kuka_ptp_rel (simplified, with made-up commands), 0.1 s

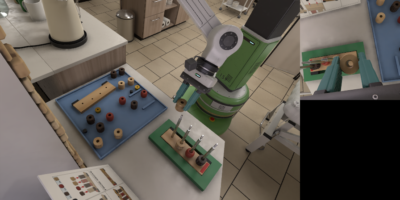R joints 13 105 -124 138 44 -69 -57, 707 269 949, 47 14 -87, 29 -96 0, 33. Torso joints 432. Base. Camera 1004 497 1366, -38 -52 -77, -88 47 11

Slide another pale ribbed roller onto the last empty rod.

PTP_REL {A1 -0.75, A2 -0.21, A3 0.20, A4 -0.68, A5 0.46, A6 -0.11, A7 -0.06}
GRIP(23.2)
